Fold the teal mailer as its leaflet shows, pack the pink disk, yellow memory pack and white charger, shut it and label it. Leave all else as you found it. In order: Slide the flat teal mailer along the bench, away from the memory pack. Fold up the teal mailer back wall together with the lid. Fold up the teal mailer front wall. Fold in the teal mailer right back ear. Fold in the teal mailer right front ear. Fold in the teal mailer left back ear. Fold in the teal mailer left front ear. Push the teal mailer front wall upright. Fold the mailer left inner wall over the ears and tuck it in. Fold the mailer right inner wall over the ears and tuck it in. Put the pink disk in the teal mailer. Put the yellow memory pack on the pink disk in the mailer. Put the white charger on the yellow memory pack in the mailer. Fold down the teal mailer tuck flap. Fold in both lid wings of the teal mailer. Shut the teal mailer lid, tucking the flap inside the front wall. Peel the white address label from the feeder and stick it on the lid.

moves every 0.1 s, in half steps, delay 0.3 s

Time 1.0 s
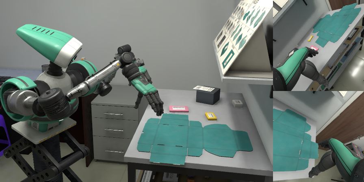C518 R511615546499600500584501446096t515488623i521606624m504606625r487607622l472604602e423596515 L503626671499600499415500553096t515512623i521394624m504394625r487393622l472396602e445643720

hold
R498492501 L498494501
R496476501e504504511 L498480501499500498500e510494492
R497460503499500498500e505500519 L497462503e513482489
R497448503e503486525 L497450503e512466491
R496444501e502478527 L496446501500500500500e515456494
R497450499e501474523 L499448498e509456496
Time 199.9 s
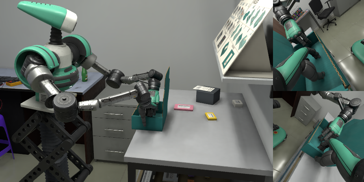C518 R508650591504600500520499598006t515539624i523559624m506560623r490543554l478542551e428609539 L515655628496600501522500598054t515486624i524421625m507413626r490460566l479461560e468626706

R498500501i500497499m500498499 L505444502504498500500t500498500
R497500499 L500416500i500503500m500505500
Rt501511496i499495498 L499414509t500501500i500501500m500501500
L502430523499500498500t500497499i500503499m500503499l500500499
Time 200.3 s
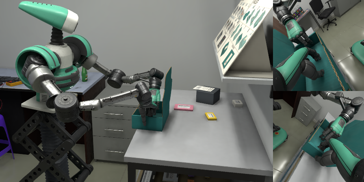C518 R509650592501600500520500598006t515541623i523562625m506561623r490543555l478542551e429609539 L516650628495600502520499598036t515479624i524429625m506426626r490460566l479461560e470624706

L509458550497500497500t500499500i500501500m500502500l501500500
L514488580496500495500t500496500i500502500m500503500l500500499e488496563
L513514581498500494500t501492499i500504500m500504499r500500497l500500498
L510530558499500496500t500500501i500499500m500499500r500500501l500500501
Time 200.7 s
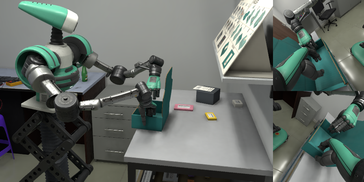C518 R508649592501600500520500598005t515541624i523561624m506561623r490543555l478542551e429608539 L517635631497600502520499598032t515477624i524431625m506429625r490460566l479461559e473620706

L505544530m500499500r500500501l500500501
L502554510t499504501
L500544500t500502500
L499520498
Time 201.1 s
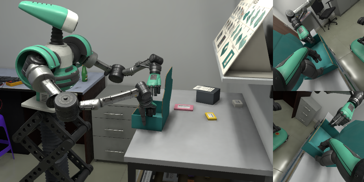C518 R508650592500600500520500598005t515541624i523561624m506561623r490543555l478542551e429608539 L520640646500600500520500598029t515475624i524431625m506431625r490460566l479461559e468621719

hold
L500500500
hold
hold
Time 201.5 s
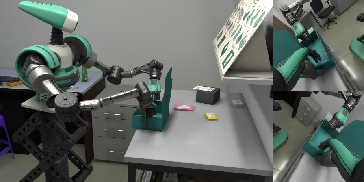C518 R508650592501600500520500598005t515541624i523561624m506561623r490543555l478542551e429608539 L519646646500600500520500598031t515477624i524430625m506430625r490460566l478461560e467623719

hold
L500498500
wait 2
Lt500499500
Rt502517493i499492497m499494497r500500501 L501502502500502500500t500494500i500504500m500505500
Rt502521491i499490497m499492497 L503504503
L505506502500502500500t500495500i500504500m500505500
Ri499490497 L504506500500504500500t500495500i500505500m500505500
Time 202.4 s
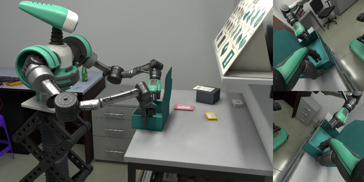C518 R508650592501600500520500598005t515541624i523561624m506561623r490543555l478542551e429608539 L519646646500600500520500598031t515476624i524430625m506430625r490460566l478461560e467623719

Rt502521491m500492497 L504506500500504500500m500505500
L505504502500504500500t500501500i500505500m500505500
L505504502i500505500m500505500
R501502497 L504506500500502500500i500505500m500504500
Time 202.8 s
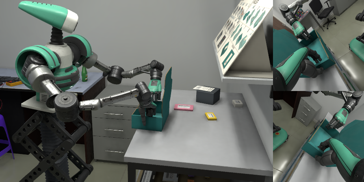C518 R508650592501600500520500598004t515541623i523561624m506560623r490543555l478542551e429608539 L520647647500600500523500597019t515470625i524436625m506437625r490460566l478461560e467623719

R504502494 L507504495i500505500m500503500
R511502485501498502500 L512502487t500492498i499502499m500502499r500500499l501500499
R522502470 L519502471t500497500i500502500m500501500r501500500l501500500
R532502455500496500500 L526500457500498500500t500495500r501500500
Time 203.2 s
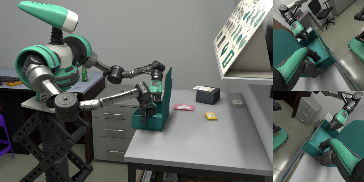C518 R508650591501600500520500598004t515541624i523561624m506560623r490543555l478542551e429608539 L521648647500600500524500597014t515472625i524442625m506443625r490460566l478461560e468622718

R537502447500496500500 L528500450500496500500t500498500m500501500r500500501
R537500447501496502500 L530500450500494500500t501488496i499505498m499506497r499500498l500500498
R537500447499496503500 L530500450499494498500t502480492i498509496m499510495r499500497
R535500452499496503500 L526500456499496498500t502479491i498510495m499511494l501500497
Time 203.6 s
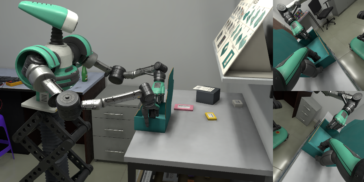C518 R513650584501600500517500598004t515541624i523561624m506560623r490543555l478542551e433607542 L526648640499600500524500597009t515468624i524444626m506444625r491460566l479461560e471620710

R521502472 L517498472t502478491i498511495m499512494r500500497l501500497
R507502491500500500500 Lt502479492r500500497
Ll500500498
Lr500500497l500500498
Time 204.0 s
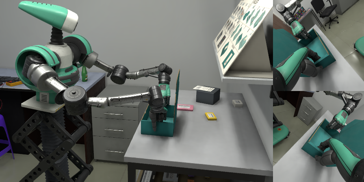C518 R521650574500600500515500599004t515541624i523561624m506560623r490543555l478542551e439603547 L531648630500600500520500598004t515464623i524445624m506445624r490460563l479461557e475617701

hold
Li497510496m501511495r500499497l500499498
R500498500t501511496i499495498m500496498 Lt501489496i499505498m501506497r500500499l500500499
Rt499500500i500499500m500499500 L500496500t500501500i501500500m499500500r500500501l500500501
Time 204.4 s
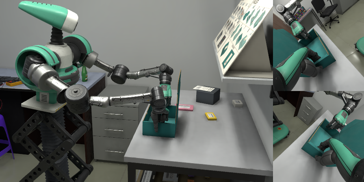C518 R521650573501600500515500599004t515541624i523561624m506560623r490543555l478542551e439603547 L532648630500600500520500598004t515465623i524445624m504446624r490460560l479461554e475617701

R500496500t500499500i500501500m500501500 Li501499500m499499500
R500494500t500499500i500502500m500502500 L500494500t500502500i500499500m499499500
R500478500t500498500i500502500m500502500 L498482501i500498500m500498500r500500501
R498452501t500498500i500503500m500503500 L498462501t500502500i500497500m499498500
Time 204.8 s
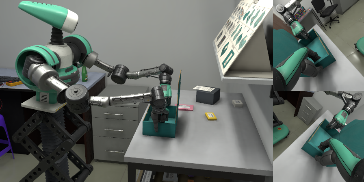C518 R521650573500600500515500599006t515540624i523562625m506561624r490543556l478542551e439603547 L532648630500600500520500598006t515466623i524444625m505445625r490460559l479461554e475617701

R497438497502504499500t500486500i500510501m500509501r500499502l500499503 L500446504500496500500t500509500i501489500m500489500r500500502l500500502
R494438490504512499500t500481500i501515501m500515501r500500504e485480474 L500440511497490499500t500514500i500484500m501484500r500499503l500500503
R489448478507524497500i501511500m500512501r500499504l501498506 L499450524491478499500t500512501i499485501m502485500r500499503
R482464466510540494500i501505500m500505500r500498506 L501466540487464499500r500499503
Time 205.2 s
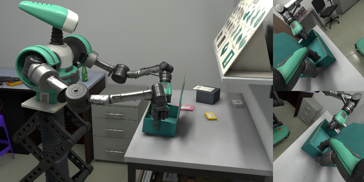C518 R521643573500600500515500599012t515537624i523565625m506564624r490543556l478542551e439600545 L532643630500600500520500598011t515468624i525442625m504442625r490460561l478461555e476615701

R479476459514550492500i500499500m500499500r500498505l500500503 L501474551485456500500m501496500r500500502l501500502
R476478456516552492500i500498500r500500503l500500502 L500476554483452500500i500499500r500500502
R476478456516552492500t500499500r500500502l500500502 L500478554482452498500
R478480455516552492500r500500502 L502480553482452498500l500500501
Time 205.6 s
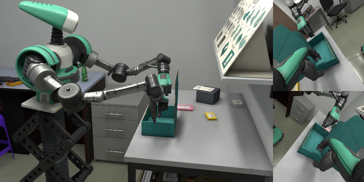C518 R519633568504600505537494593042t515520624i524577625m506577625r490541562l479539557e428601534 L532633636502600493500507600040t515481624i524425626m506426625r490459564l478461557e472619712

R482484466513540495500 L501484540487462499500
L499492520494482500500
R500500496502504499500 L501498504
hold
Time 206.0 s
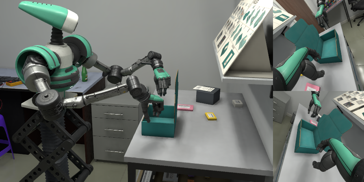C518 R515629558514598513568481570041t515519624i524575625m506575625r490541565l478540559e411602525 L533628647508598482465519592042t515482625i524425626m506425625r490459566l479461559e463624724

R502500499
hold
R496498501
R496498501 L498500501
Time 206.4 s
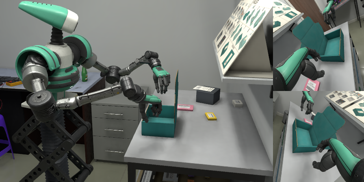C518 R515628557515598514571479567041t515519624i524575625m506575625r490541566l478540559e410602525 L533628648508598481461521590042t515481625i524425626m506425625r490459566l479461559e463624725

R496498501 L498500501
hold
hold
hold
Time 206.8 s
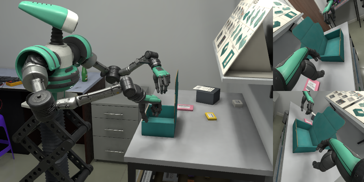C518 R514628558515598514571479567041t515519624i524575625m506575625r490541566l478540559e410602525 L533628648508598481461521590042t515481625i524425626m506425625r490459566l479461559e463624725

Lt500502500i500497500m500499500r500501501
Lt500510501i499488502m500492501r500502510l500500502
Lt500521501i498479501m499482502r498493535l502503519
Lt500527499i497478499m498477501r496461553l498483543
Lt501521497i498481497m498477499r495435544l493448544
Lr497448523l490437525
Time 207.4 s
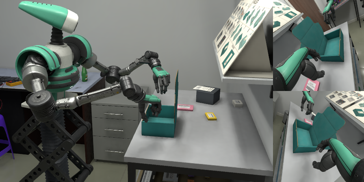C518 R514628558515598514571479567041t515519624i524575625m506575625r490541566l478540559e410602525 L533628648508598481461521590047t515484625i524421626m506423625r491461568l479461560e463624725

Lr501467502l493452501
Lr502487498l500480494
Ll501492496
Rt500498501i500503501m500501501
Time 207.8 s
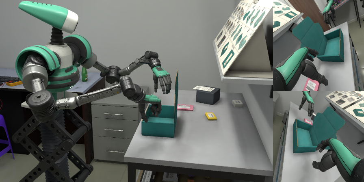C518 R514628558515598514571479567041t515519624i524575625m506575625r490541566l478540559e410602525 L533628648508598481461521590096t515511623i521395624m504395626r486403624l471409608e463624725

Rt500489502i499511502m500508502r500498510l501499503
Rt500479501i498523501m499519502r498507535l502497520
Rt501475499i498524499m498523501r496537553l498517544
Rt501479497i498516498m498522499r496563544l493552544
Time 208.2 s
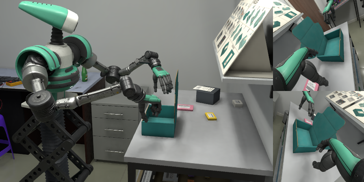C518 R514628558515598514571479567044t515517625i524577626m506576625r490540566l478540559e410602525 L533628648508598481461521590096t515512623i521394624m504394625r488393622l472397603e463624725

Rt500488497i499509497m499515498r496558522l490563524
Rr502534503l493548501
Rr502513498l500519495
Rt500499500r502505499l501508496
